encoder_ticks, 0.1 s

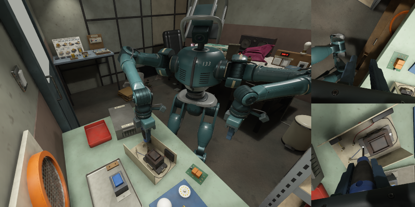R joints 112 17 -121 76 -62 73 81, 538 -92 170, 0 1 -100, 53 85 1, 32. L joints 117 62 -115 124 -80 83 133, 369 253 172, -1 0 -100, 97 -26 -1, 26. Torso joints 374. Base. Camera 925 177 662, -73 -40 -56, -46 89 -3
3325,2237,670,2908,1345,2879,2967,32,3377,2757,743,3455,1140,2994,3562,26,374,0,0,2048

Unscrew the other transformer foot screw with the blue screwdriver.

3343,2224,635,2903,1383,2862,3287,0,3376,2757,743,3455,1140,2994,3562,26,374,0,0,2048
